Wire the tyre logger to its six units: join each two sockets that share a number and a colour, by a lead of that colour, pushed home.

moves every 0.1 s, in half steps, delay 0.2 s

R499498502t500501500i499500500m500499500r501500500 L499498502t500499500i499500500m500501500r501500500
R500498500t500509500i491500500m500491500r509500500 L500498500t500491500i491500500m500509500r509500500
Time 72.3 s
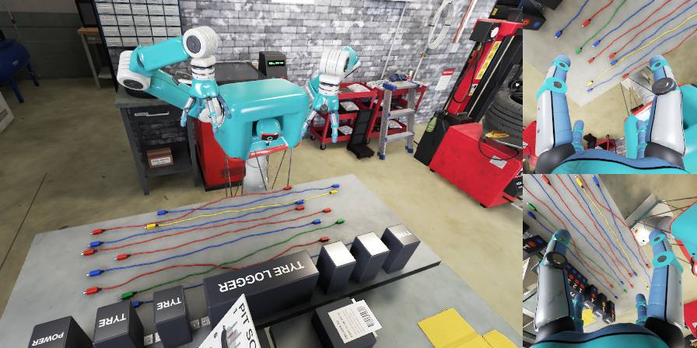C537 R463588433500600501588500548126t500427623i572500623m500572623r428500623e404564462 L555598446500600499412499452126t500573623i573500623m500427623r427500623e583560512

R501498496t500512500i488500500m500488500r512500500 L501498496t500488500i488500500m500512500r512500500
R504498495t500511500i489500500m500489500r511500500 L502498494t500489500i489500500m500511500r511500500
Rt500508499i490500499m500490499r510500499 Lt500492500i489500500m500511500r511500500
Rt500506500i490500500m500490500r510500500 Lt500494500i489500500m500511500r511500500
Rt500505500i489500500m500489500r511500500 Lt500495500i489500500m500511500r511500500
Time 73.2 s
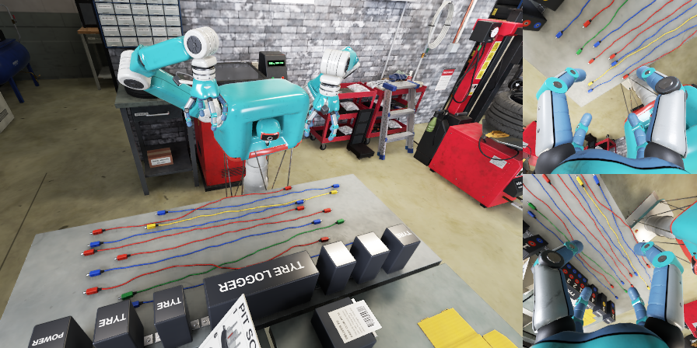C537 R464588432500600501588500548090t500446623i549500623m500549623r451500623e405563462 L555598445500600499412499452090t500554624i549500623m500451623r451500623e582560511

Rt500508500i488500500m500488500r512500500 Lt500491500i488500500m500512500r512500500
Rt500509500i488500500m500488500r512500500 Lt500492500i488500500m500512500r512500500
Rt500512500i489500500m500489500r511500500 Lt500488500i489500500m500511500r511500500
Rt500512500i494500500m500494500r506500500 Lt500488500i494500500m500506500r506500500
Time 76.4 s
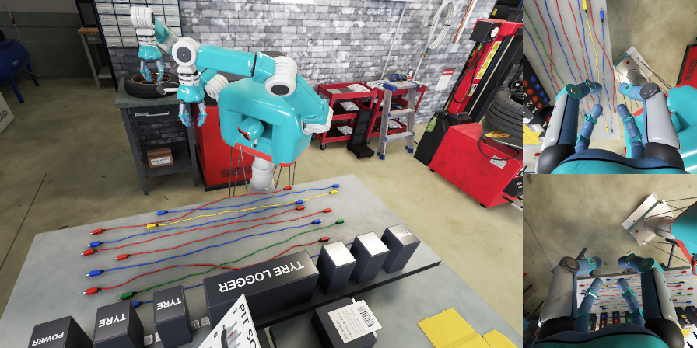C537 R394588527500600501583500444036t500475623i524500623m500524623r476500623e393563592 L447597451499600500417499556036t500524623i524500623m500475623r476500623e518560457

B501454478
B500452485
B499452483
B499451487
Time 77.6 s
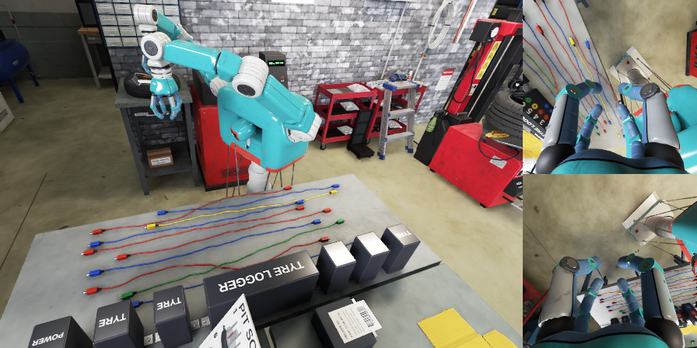C537 R388588543500600500569500428036t500475623i524500623m500524623r476500623e401563607 L424597458499600500431499572036t500524623i524500623m500475623r476500623e494560448

B559453522
B563454522
B565455523
B564456523
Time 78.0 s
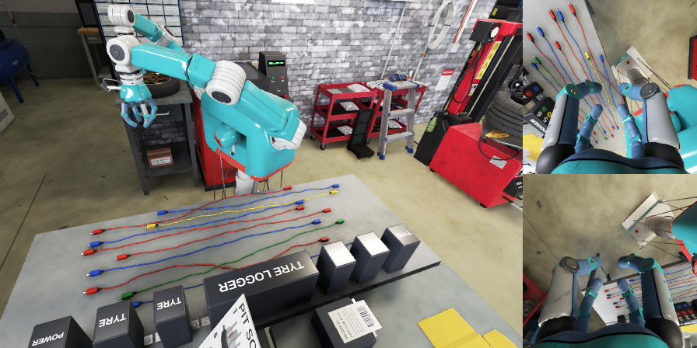C537 R370588527500600500569500428036t500475623i524500623m500524623r476500623e384563591 L406597441499600500431499572036t500524623i524500623m500475623r476500623e477560432

R502496501 B561457523
B556458523
B550459523
B541459523
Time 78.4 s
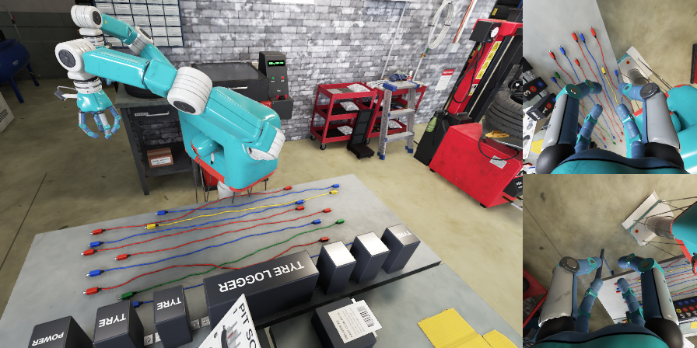C537 R350588507501600501569500428036t500475623i524500623m500524623r476500623e364563571 L386598422499600500431499572036t500524623i524500623m500475623r476500623e457560413

L503496503 B531460523
B520460523
B509460524
B501460528
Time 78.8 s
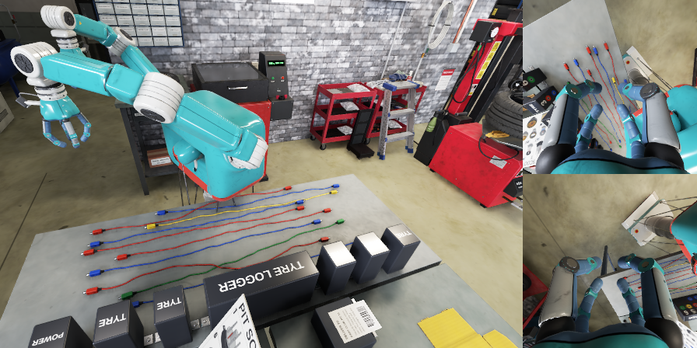C537 R336588494501600501569500428036t500475623i524500623m500524623r476500623e351563559 L372598409499600500431499572036t500524623i524500623m500475623r476500623e444560400

R504498501 B498460529
B496462519
B497463523
B497464530
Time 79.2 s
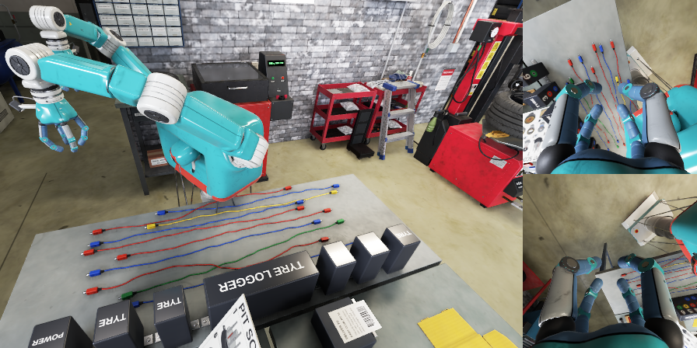C537 R334588486500600501574500432036t500475623i524500623m500524623r476500623e344563551 L376597403499600500427499568036t500524623i524500623m500475623r476500623e447560398

B497465541
B496466551
L503498497 B496468553
R500498500 B496470556
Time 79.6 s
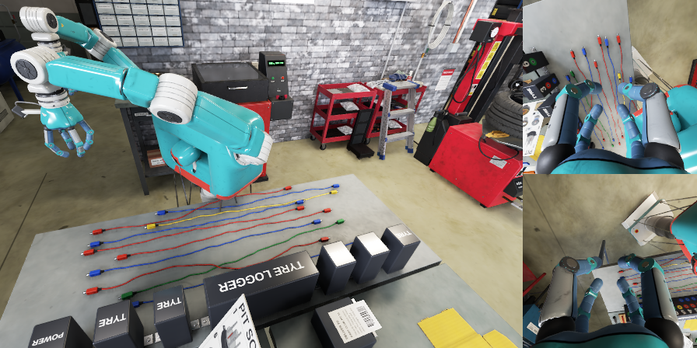C537 R334588475500600500580500440036t500475623i524500623m500524623r476500623e337563540 L383597397499600500420499560036t500524623i524500623m500475623r476500623e455560399

B497472562
B497474568
R501498498 B498476575
B498478577
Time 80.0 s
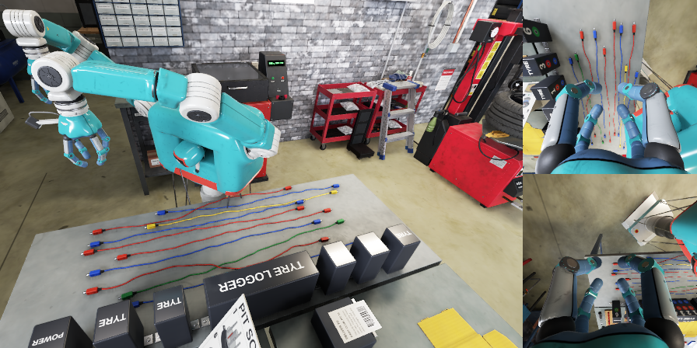C537 R337588455500600501590500455036t500475623i524500623m500524623r476500623e328563520 L400597387499600500411499545036t500524623i524500623m500475623r476500623e470560402

L500498500 B498480580
B499483581
R503498499 B500486580
B501488582
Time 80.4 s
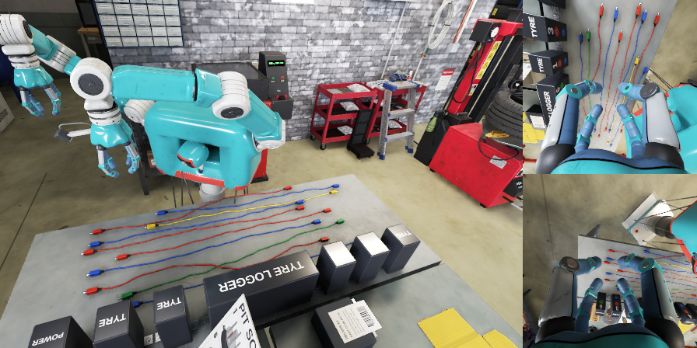C537 R346588431500600501597500477036t500475623i524500623m500524623r476500623e322563492 L423597379499600499403499523036t500524623i524500623m500475623r476500623e487560410

B501490581
L502498501 B501492577
B502495572
B503497566
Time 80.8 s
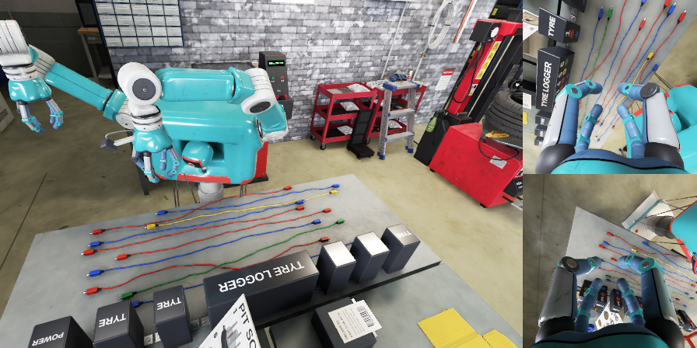C537 R360588409500600501600500500036t500475623i524500623m500524623r476500623e322563463 L446597376499600499400499500036t500524623i524500623m500475623r476500623e502560421

R500498500 B503499562
B503500557
B503502549
B502504541
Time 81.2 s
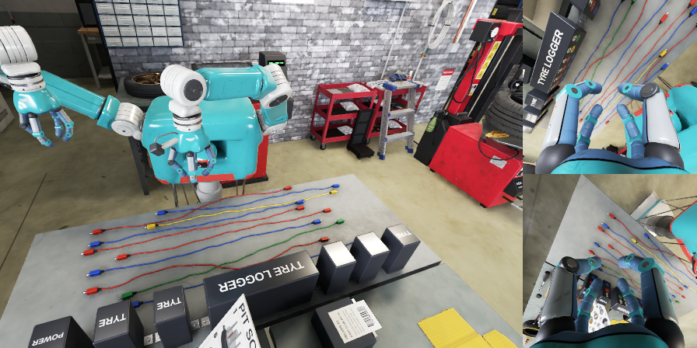C537 R375588393500600501598500520036t500475623i524500623m500524623r476500623e328563438 L467597378500600499402499480036t500524623i524500623m500475623r476500623e512560433

L498498499 B502505532
B501506523
R497498503 B501507514
L497496503
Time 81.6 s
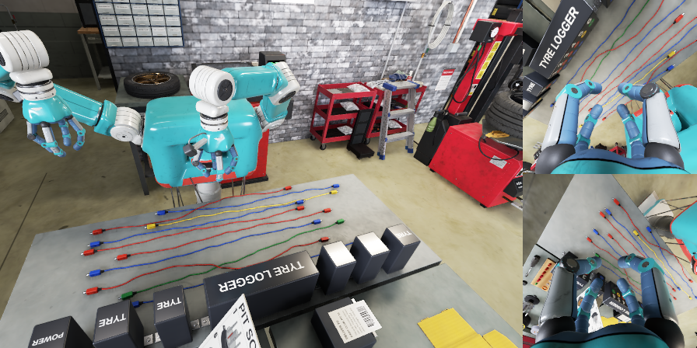C537 R387588383500600501595500532036t500475623i524500623m500524623r476500623e334563423 L479598380500600499405499468036t500524623i524500623m500475623r476500623e518560440

hold
hold
L499498502
hold
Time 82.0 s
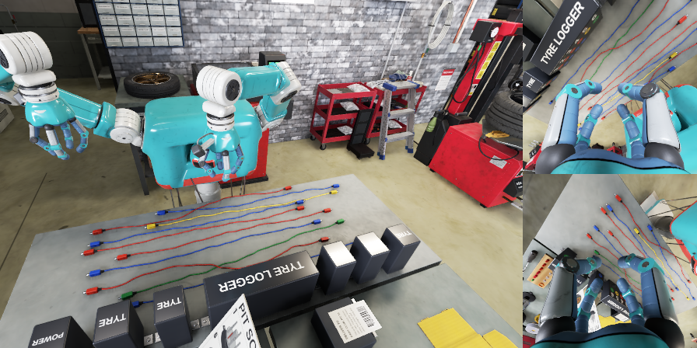C537 R389588382500600501594500534036t500475623i524500623m500524623r476500623e335563420 L481597380500600499406499466036t500524623i524500623m500475623r476500623e518560441

hold
hold
B500500500
L497498501499500502500
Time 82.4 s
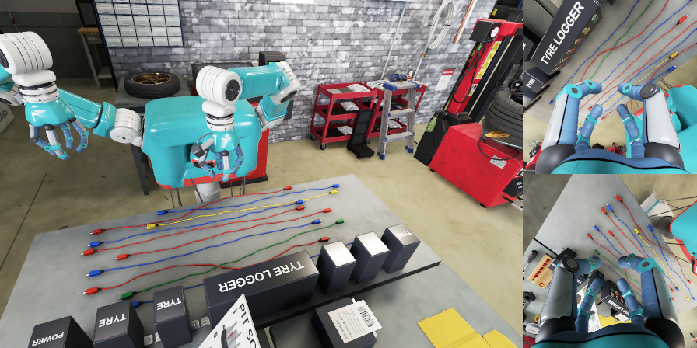C537 R389588381500600501594500534036t500475623i524500623m500524623r476500623e335563420 L481598380500600499406499466036t500524623i524500623m500475623r476500623e518560441

L493500502500498506500
L487502501501494513500
L483502500502490522500
L477500500502488530500
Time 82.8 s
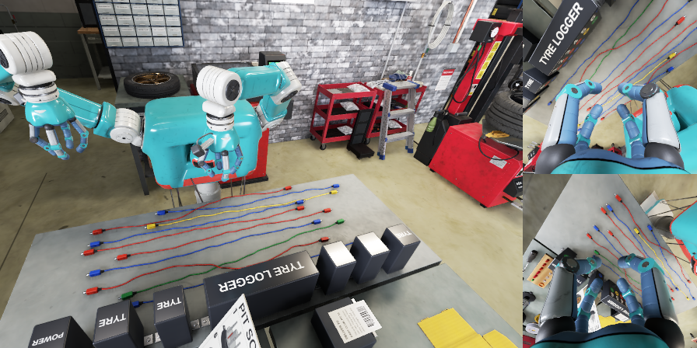C537 R389588381500600501594500534036t500475623i524500623m500524623r476500623e335563420 L481598380498600499406498465036t500524623i524500623m500475623r476500623e519560441

L470496500504484536500e531502503
L465492502508478543500e533502504
L461484503510472548500e544506503
L461476501514468554500e550512503
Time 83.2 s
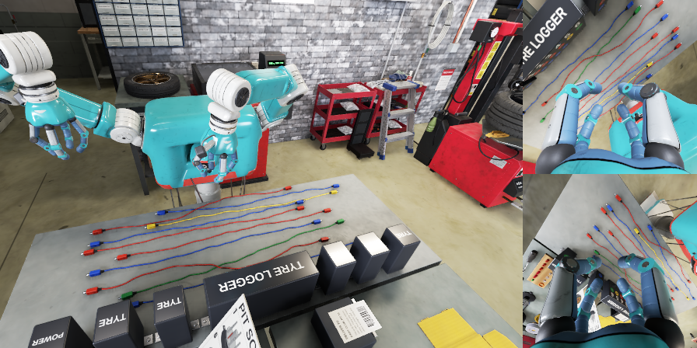C537 R389588381500600501594500534036t500475623i524500623m500524623r476500623e335563420 L475598380477597500412479457036t500524623i524500623m500475623r476500623e524561441

L462462499520464563500e554512505
L467450496525458567500e559514507
L477436492532454569500e565518509
L492424488541450575500e568522512
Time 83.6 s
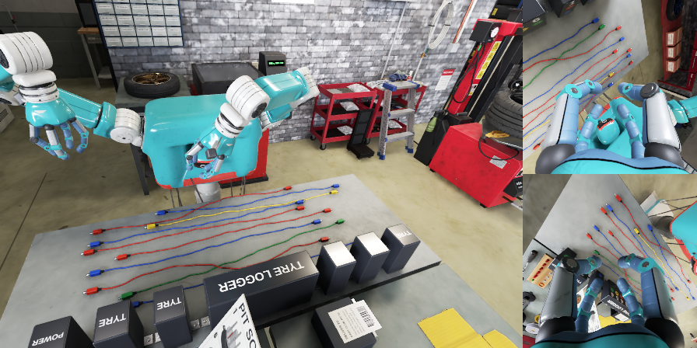C537 R389588381500600501594500534036t500475623i524500623m500524623r476500623e335563420 L466593379440580500439454436036t500524623i524500623m500475623r476500623e534563442

L508416479550448578500e570524517
L528412470558446579500e571526522
L552414462566444582500e571526526
L578426456576444583500
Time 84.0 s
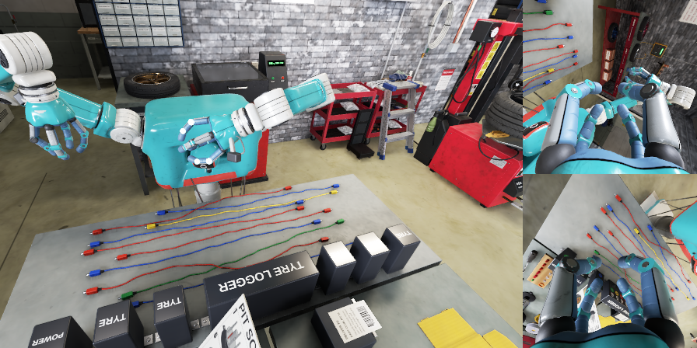C537 R389588381500600501594500534036t500475623i524500623m500524623r476500623e335563420 L463577376409539489494459409036t500524623i524500623m500475623r476500623e548567445

L599442451582446585500
L616462451588448586500
L630492454594450586500
L637522463596452587500
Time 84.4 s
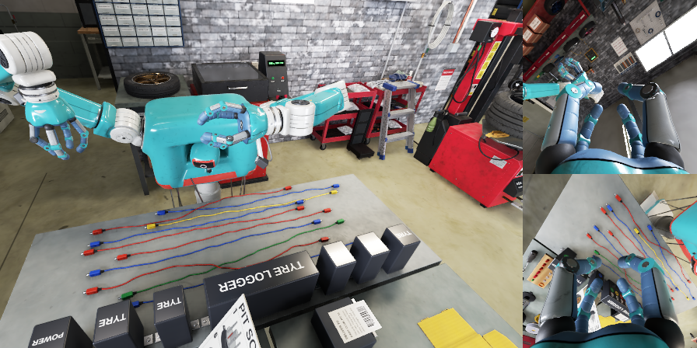C537 R389588381500600501594500534036t500475623i524500623m500524623r476500623e335563420 L479560366410495458540523411036t500524623i524500623m500475623r476500623e563573451

L639554475599452585500
L638582491596452580500
L633604509593452571500e547528562
L630620524589450560500
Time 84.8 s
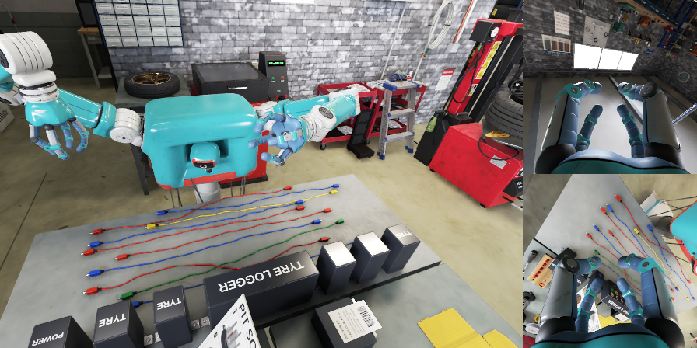C537 R389588381500600501594500534036t500475623i524500623m500524623r476500623e335563420 L509565357440489421523592469036t500524623i524500623m500475623r476500623e577580462

L625626542582448549500
L627626555574446536500e529520560
L624622567570448524500e524518556
L618614580566450518500e519516552
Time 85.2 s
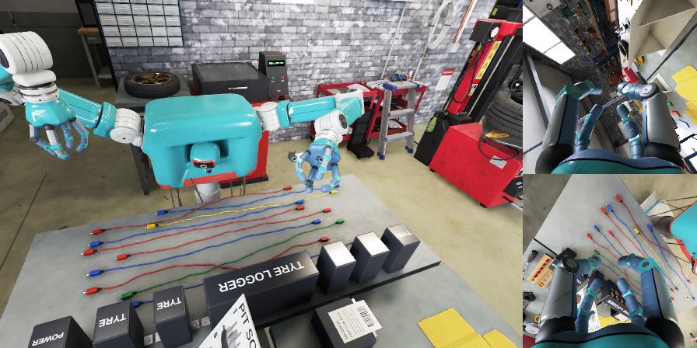C537 R389588381500600501594500534036t500475623i524500623m500524623r476500623e335563420 L538591361471525408476591533036t500524623i524500623m500475623r476500623e586585476

L606604594563452515500e516514550
L593592607560456511500e513512552
L578580612556460510500e510510548
L564570615554462509500e507508545
